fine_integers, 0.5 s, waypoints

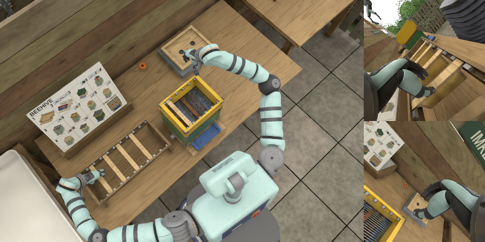R 617 -202 463, 1 1 -100, 99 13 1, 34, tips 12 16 105, 18 62 105, 3 63 105. L 486 422 168, 1 -11 -99, -12 99 -11, 29, tips 13 -18 104, 18 -60 105, 4 -60 105. Base. Camera 33 233 1740, 28 -18 -94, -57 -82 -1
61686,-20192,46328,20701,23626,163,3401,1221,1578,10453,1797,6214,10498,315,6262,10549,48578,42187,16783,-1827,31253,-1793,2908,1291,-1826,10433,1820,-6020,10539,359,-5969,10492,0,0,0

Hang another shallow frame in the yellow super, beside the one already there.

61661,-20193,46346,20704,23628,175,3404,1234,1564,10454,1794,6221,10495,319,6269,10545,48589,42158,14688,-1835,31241,-1773,2914,1308,-1803,10430,1817,-6037,10537,361,-5981,10489,-1,-1,1
